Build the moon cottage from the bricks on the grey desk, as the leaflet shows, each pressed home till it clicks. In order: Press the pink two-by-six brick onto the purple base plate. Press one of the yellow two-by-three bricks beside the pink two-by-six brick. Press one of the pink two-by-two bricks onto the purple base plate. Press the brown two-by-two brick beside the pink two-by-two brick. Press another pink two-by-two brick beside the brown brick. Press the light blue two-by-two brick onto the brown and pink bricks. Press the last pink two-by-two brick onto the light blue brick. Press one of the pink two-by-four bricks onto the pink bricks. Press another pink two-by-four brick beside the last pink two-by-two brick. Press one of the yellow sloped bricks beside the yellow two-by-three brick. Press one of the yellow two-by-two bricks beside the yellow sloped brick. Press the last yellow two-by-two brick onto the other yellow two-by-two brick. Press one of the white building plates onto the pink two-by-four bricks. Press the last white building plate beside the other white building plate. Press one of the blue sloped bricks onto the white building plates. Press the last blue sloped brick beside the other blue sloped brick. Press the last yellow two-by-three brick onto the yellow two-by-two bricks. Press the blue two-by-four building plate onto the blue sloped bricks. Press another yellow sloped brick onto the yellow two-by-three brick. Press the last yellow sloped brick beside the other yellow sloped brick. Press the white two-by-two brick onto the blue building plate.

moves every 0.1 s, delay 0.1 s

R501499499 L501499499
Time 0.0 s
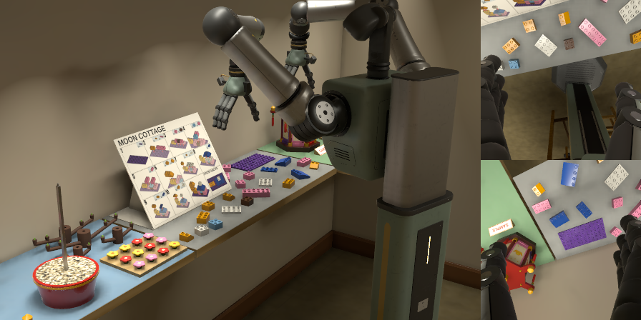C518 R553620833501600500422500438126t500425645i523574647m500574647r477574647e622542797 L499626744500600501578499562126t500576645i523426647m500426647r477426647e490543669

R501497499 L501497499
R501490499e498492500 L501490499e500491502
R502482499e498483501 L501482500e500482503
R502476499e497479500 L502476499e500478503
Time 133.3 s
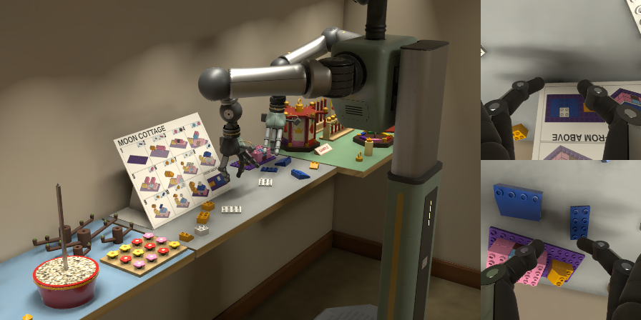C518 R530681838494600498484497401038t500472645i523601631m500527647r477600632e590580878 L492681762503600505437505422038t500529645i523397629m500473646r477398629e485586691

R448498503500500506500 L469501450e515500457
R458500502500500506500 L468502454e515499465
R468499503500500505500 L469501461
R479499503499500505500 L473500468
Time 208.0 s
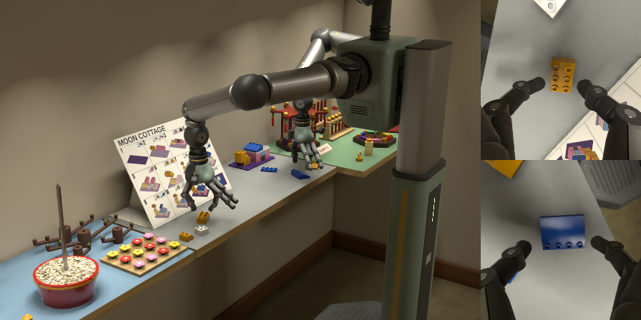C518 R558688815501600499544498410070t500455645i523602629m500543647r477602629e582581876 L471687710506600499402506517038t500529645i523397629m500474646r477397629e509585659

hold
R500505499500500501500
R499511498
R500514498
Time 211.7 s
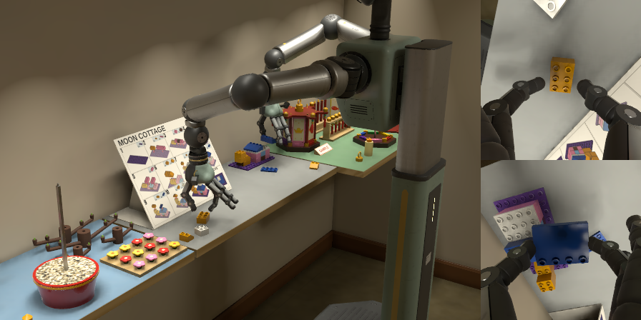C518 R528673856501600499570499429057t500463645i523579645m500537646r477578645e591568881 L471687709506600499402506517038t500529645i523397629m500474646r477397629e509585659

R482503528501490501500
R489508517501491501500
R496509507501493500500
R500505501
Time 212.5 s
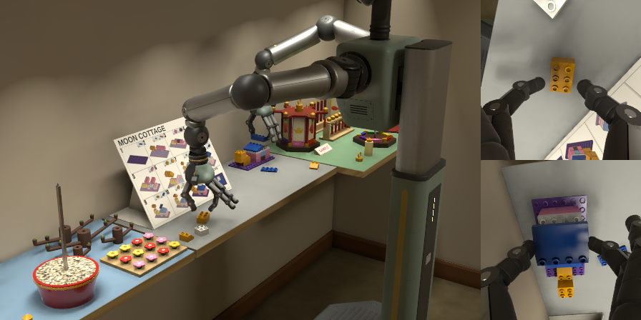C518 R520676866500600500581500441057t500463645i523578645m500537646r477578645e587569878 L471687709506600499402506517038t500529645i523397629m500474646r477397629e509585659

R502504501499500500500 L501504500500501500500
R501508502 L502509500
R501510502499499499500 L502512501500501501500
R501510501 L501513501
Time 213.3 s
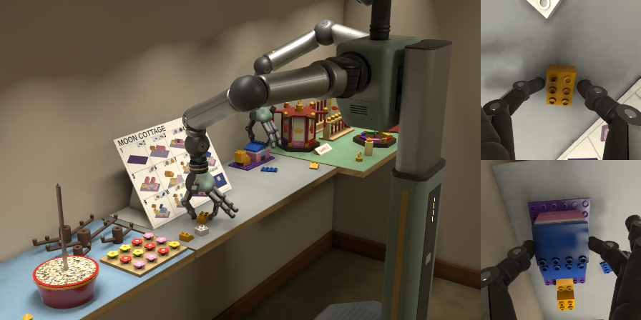C518 R520683867502600499581498442057t500463645i523578645m500537646r477578645e585573877 L471695710505600499402505518038t500529645i523397629m500474646r477397629e507586661

R501505500
R501508500 L501499500
R501510500
R501512500
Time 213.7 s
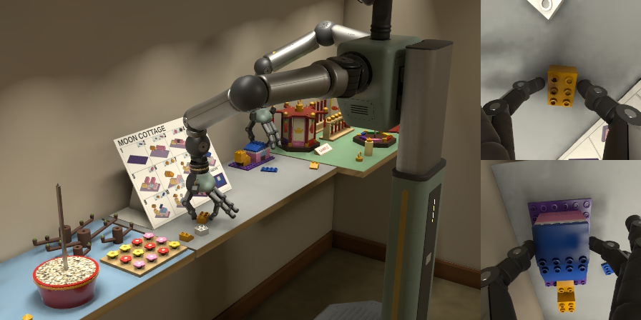C518 R520683867501600499581499442057t500463644i523578645m500537646r477578645e585574877 L471694709505600499402505518038t500529645i523397629m500474646r477397629e507586661

R502513500
R502512499
R502509499
R502507499
R502507499
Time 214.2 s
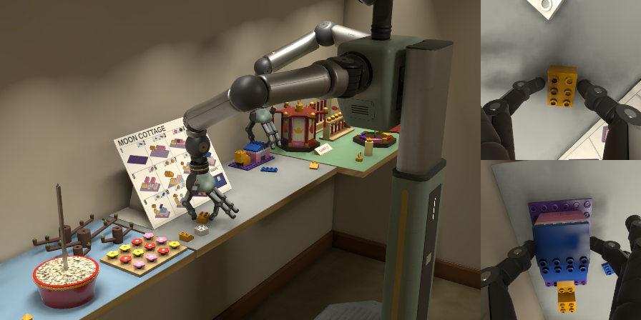C518 R520683867501600499581499442056t500464644i523578645m500537646r477578645e584574877 L471695710505600499402505518038t500529645i523397629m500474646r477397629e507586661

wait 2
R502507499
R502506499
R502503499
R502500499
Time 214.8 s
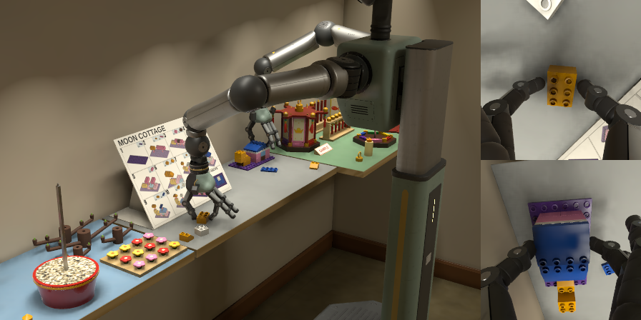C518 R520683867501600499581498442056t500464644i523578645m500537646r477578645e585574877 L471695710505600499402505518038t500529645i523397629m500474646r477397629e507586661

R501499499498500501500
R501498499496499501500
hold
hold
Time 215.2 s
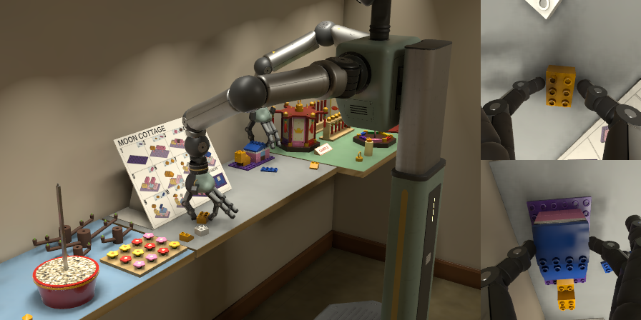C518 R520683866501600496582497442057t500463644i523578645m500537646r477578645e586574878 L471695710505600499402505518038t500529645i523397629m500474646r477397629e507586661

hold
hold
R501501500498500501500
R501503500498500502500
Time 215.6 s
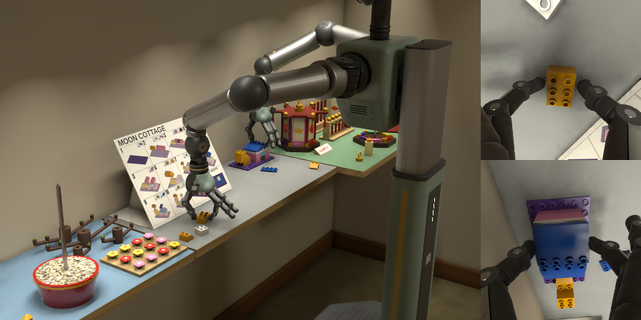C518 R520683866500600495582497443057t500463644i523578645m500537646r477578645e586574878 L471695710505600499402505518038t500529645i523397629m500474646r477397629e507586661

R502505500499500502500
R502507500
R502509500
R502511500
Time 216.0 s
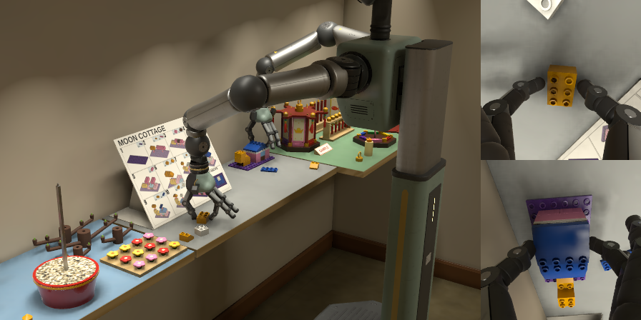C518 R520684866498600494582498442057t500463644i523578645m500537646r477578645e587575880 L471694710505600499402505518038t500529645i523397629m500474646r477397629e507586661

R502511500
hold
R502508500
R502505500
hold
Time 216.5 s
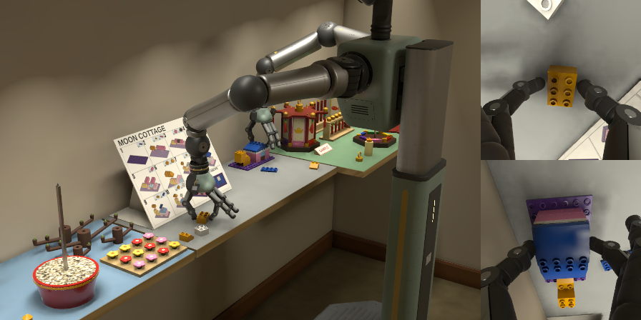C518 R520684866498600494582498442057t500463644i523578645m500537646r477578645e587575879 L471695710505600499402505518038t500529645i523397629m500474646r477397629e507586661

hold
hold
R502503500t500519496m500471493
R502500500t500501500m500500501
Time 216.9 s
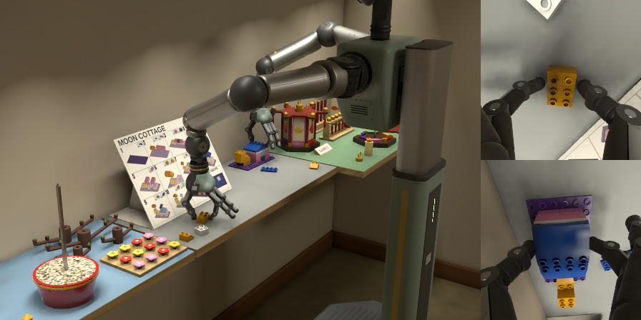C518 R520684866498600494582498442057t500463644i523578645m500537646r477578645e587575879 L471695710505600499402505518038t500529645i523397629m500474646r477397629e507586661

R502498500t500499500
R502496500m500501500
R502491500t500499500
R501487500
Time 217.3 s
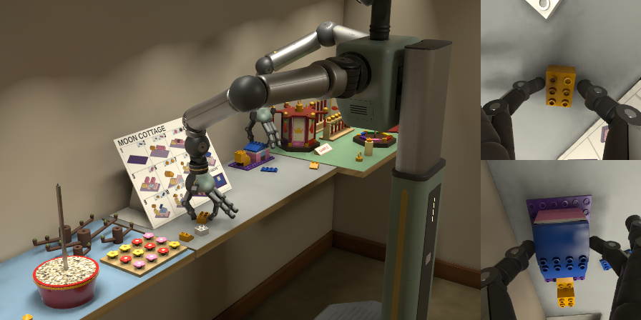C518 R520683866499600493582497443061t500461645i523578645m500540647r477578645e587574880 L471695710505600499402505518038t500529645i523397629m500474646r477397629e507586661

R501486500t500489501i500521486m500497500r500525484
R503489500t500498501i500521487m500487499r500522487
R506494497501501501500t500510499i500513492m500472494r500513492
R511499493503501502500t500491500i500511492m500507500r500509493
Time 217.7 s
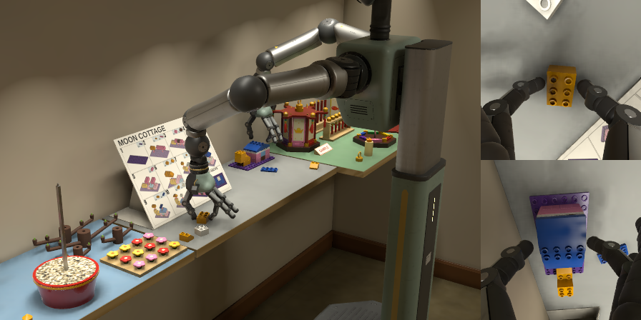C518 R520678866498600493582498443063t500456645i523592637m500537646r477594636e589572880 L471694710505600499402505518038t500529645i523397629m500474646r477397629e507586661

R520502487506500503500t500493500e509493505
R525503484507500504500t500492500
R521504487506500503500t500497499m500506500r500502498
R512505493504500502500t500502499m500503500
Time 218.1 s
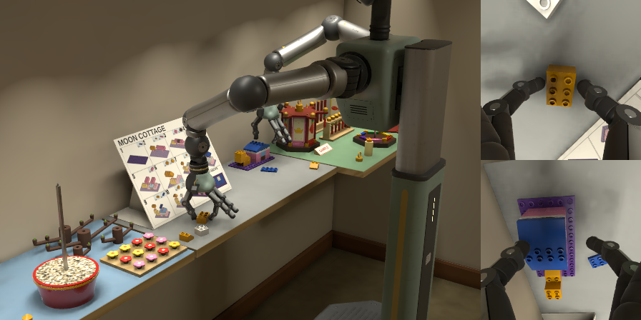C518 R527678862494600501581506442070t500453645i523602630m500540646r477602630e593569883 L471695710505600499402505518038t500529645i523397629m500474646r477397629e507586661

R505509497503500501500
R503512499t500502500
R502512500
R503515499
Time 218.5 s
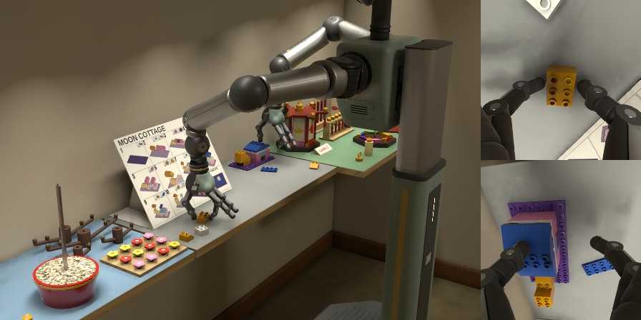C518 R530681860491599506581511442071t500454644i523602629m500543646r477602629e594570883 L471695710505600499402505518038t500529645i523397629m500474646r477397629e507586661

R504520499t500501501
R504522499
R503522500t500503502
R502519500t500505502
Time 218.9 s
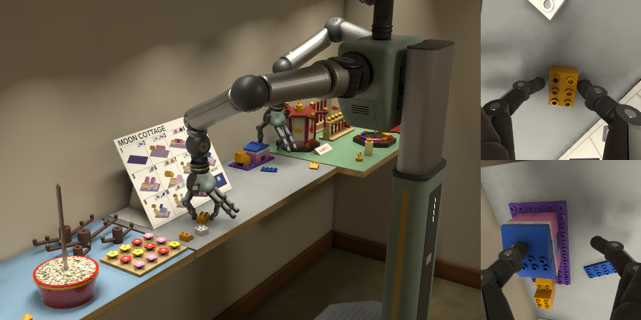C518 R530683859487599509580516442074t500452644i523602629m500543646r477602629e594572884 L471694709505600499402505518038t500529645i523397629m500474646r477397629e507586661

R502510500t500507502
R501501500t500508502
R500496500t500510502
R501493499t500509502
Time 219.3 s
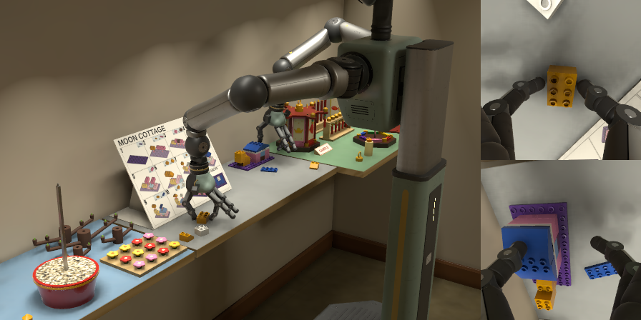C518 R530683860488599508580515442074t500451644i523602629m500543646r477602629e594571884 L471695710505600499402505518038t500529645i523397629m500474646r477397629e507586661

Rt500508501
R502496499t500505500
R502498500t500499499
Rt500497499
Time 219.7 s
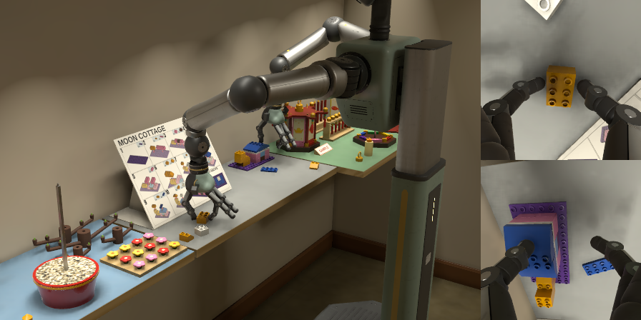C518 R530681859491599506581510442066t500459646i523602629m500543646r477602629e594570884 L471695709505600499402505518038t500529645i523397629m500474646r477397629e507586661

Rt500495499
hold
R501497500
R501492500
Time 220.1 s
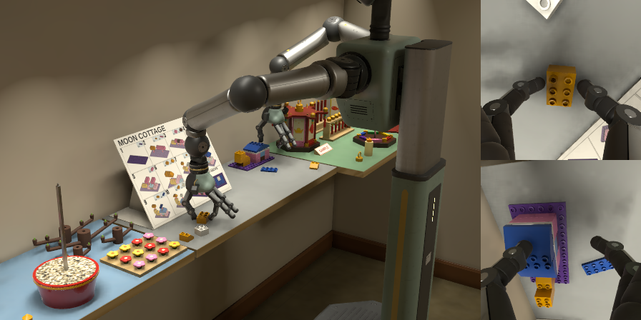C518 R530681860492600506581510442069t500456645i523602629m500543646r477602629e594570883 L471695710505600499402505518038t500529645i523397629m500474646r477397629e507586661

R501489500
R502489501
R503493499
R505500495
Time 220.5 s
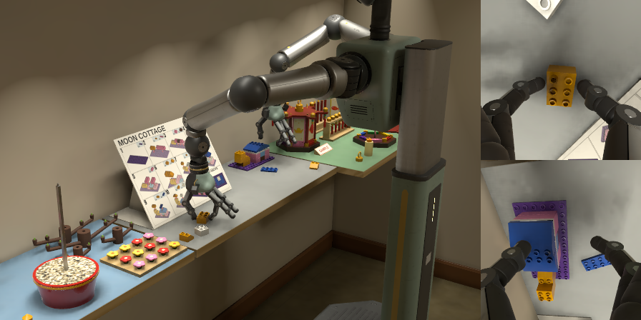C518 R530677860492600506581510442070t500455645i523602629m500543646r477602629e595568884 L471695710505600499402505518038t500529645i523397629m500474646r477397629e507586661

R506506493500501500500
R505509495
R503509497
R502510499
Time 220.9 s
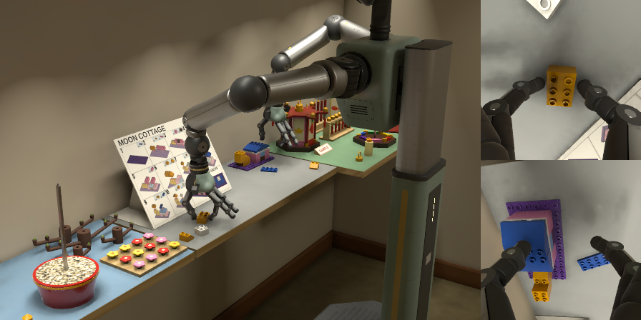C518 R532679858492600506581510442071t500455645i523602629m500543646r477602629e594569884 L471695710505600499402505518038t500529645i523397629m500474646r477397629e507586661

R502510500e495506498
R502512500e494505497
R503517499
R504521499
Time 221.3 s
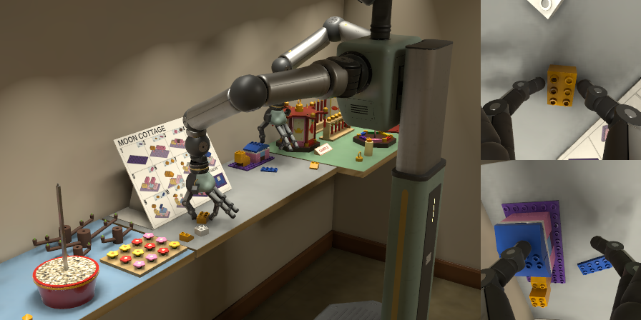C518 R532682857490599507580512442071t500455644i523602629m500543646r477602629e594570884 L471694710505600499402505518038t500529645i523397629m500474646r477397629e507586661

R503521500
R503520500t500501502
R502514501t500502503
R501505501
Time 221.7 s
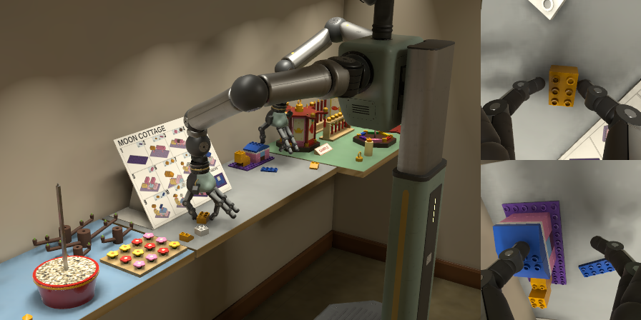C518 R532683857486599509579517441072t500454643i523602629m500543646r477602629e594572884 L471694709505600499402505518038t500529645i523397629m500474646r477397629e507586662

R500498502t500503503
R500495501
R501494500
hold
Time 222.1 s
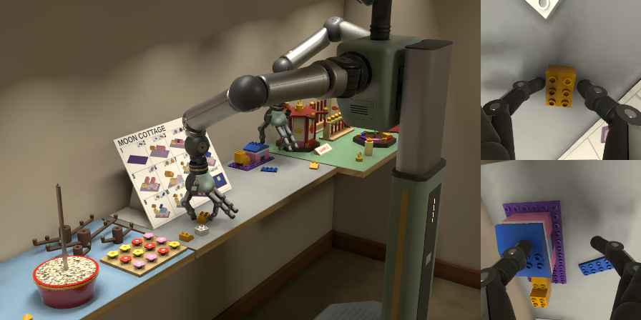C518 R531682857490599507580512442069t500456646i523602629m500543646r477602629e594570884 L470695710505600499402505518038t500529645i523397629m500474646r477397629e507586661

Rt500499499
hold
hold
hold
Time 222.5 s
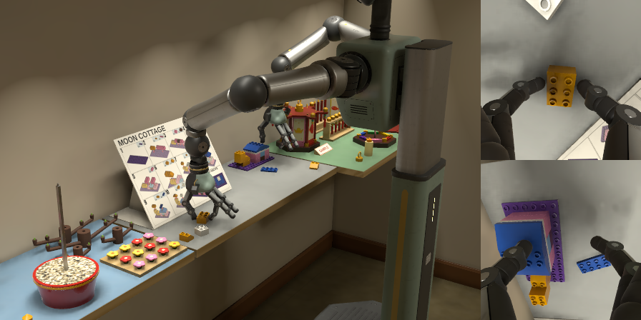C518 R532681857492600506581510442070t500456646i523602629m500543646r477602629e594570884 L471694710505600499402505518038t500529645i523397629m500474646r477397629e507586661

hold
Rt500495501m500505501
Rt500486502m500515502
Rt500477502m500525501
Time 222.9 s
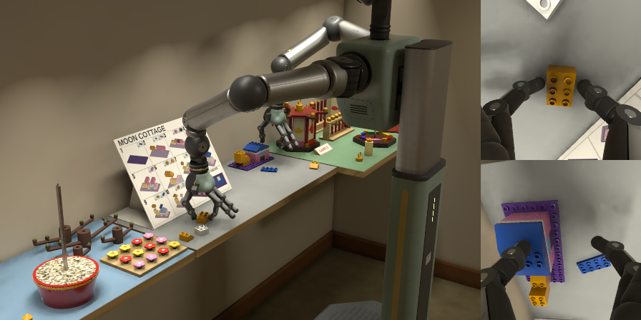C518 R532681857492600506581510442074t500454646i523602629m500545647r477602629e594570883 L471695710505600499402505518038t500529645i523397629m500474646r477397629e507586661

Rt500473499m500526499
Rt500481498
Rt500488497
hold
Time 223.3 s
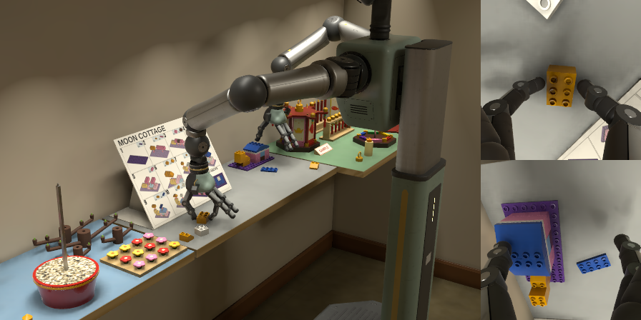C518 R532681857492600506581510442126t500428646i523602629m500572647r477602629e594570884 L471695710505600499402505518038t500529645i523397629m500474646r477397629e507586661

Rt500497499
R501499501t500501500m500499500 Lt500498500m500501500
R501496501t500505500m500495500 Lt500495500m500505500
R502492500500501500500t500509500m500492500 L501499501t500492500m500508500
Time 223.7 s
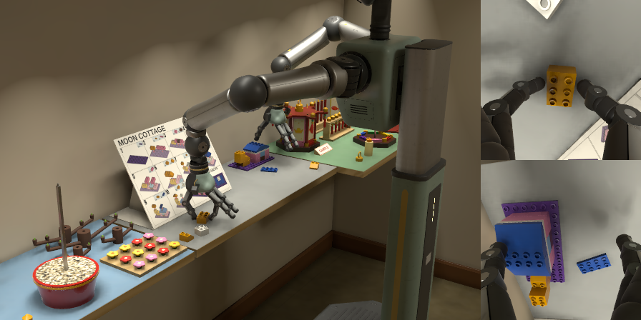C518 R532681857492600506581510442126t500426645i523602629m500573647r477602629e594570883 L471695710505600499402505518037t500528645i523397629m500474646r477397629e507586661

R504489497499507500500t500511500m500490500 Lt500495500m500504500
R507489493499514499500t500510500m500489500 Lt500498500m500501500
R513495486498522498500t500508500m500489500 Lt500489496i500503502m500518493r500502502
R519502480498527498500t500506499m500489499 Lt500476490i500506505m500536482r500505504
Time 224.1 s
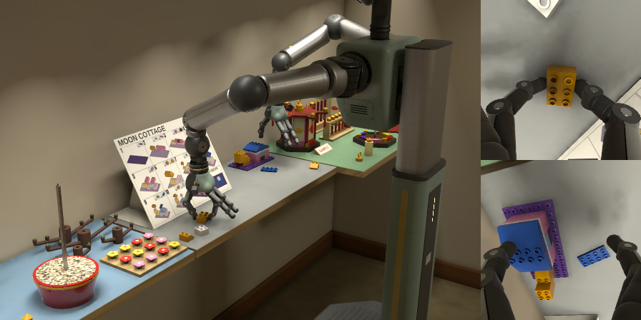C518 R534677855494600506571508430105t500438645i523602629m500560647r477602629e595568884 L471695710505600499402505518030t500524645i523397629m500477647r477397629e507586661

R522507478498528499500t500506499m500489499e499507501 L502494500t500467483i500506505m500547470r500508506
R523509477497529499500t500506500m500489500 L503487502i500506505m500545472r500507506
R523509477497530499500t500507500m500489497 L508481510500501500500t500467483i500506505r500506505
R520510479497529499500t500508500m500489492 L515479519500502500500i500507505m500545472r500507505
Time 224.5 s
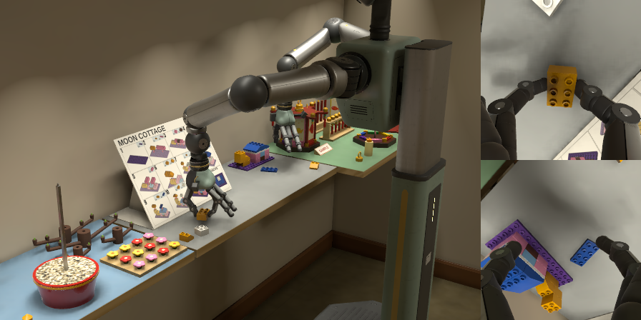C518 R543680845498600504535504406086t500444645i523602629m500548646r477602629e594572884 L471691710505600499402505518025t500522644i523404635m500480645r477404635e508586660

R516511484496529499500t500509500m500488488 L524481533500504500500t500468484i500507504
R512510489496528500500t500509498m500489487 L531486543500505499500i500507504r500504503
R508508493497524500500t500509495m500490491 L533488551500505499500i500507504r500505503
R504505498498518500500t500509492m500497495 L532490554500505500500i500507504r500505503
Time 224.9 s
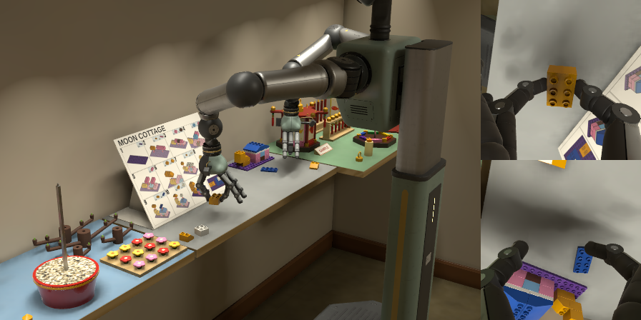C518 R549684838500600499493499400062t500453645i523602629m500532634r477602629e596578886 L482684726505600499403505524025t500522644i523412640m500480645r477410639e505584664

R502503499499510500500t500509489m500497498e500502500 L529490558500505500500i500507504r500502501
Rt500509487m500497499 L526489559500505500500i500507503r500502501e475490554
Rt500510490m500497500 L522490559500505499500r500502501e478490556
Rt500507497m500499500 L519490559501505499500e484493559
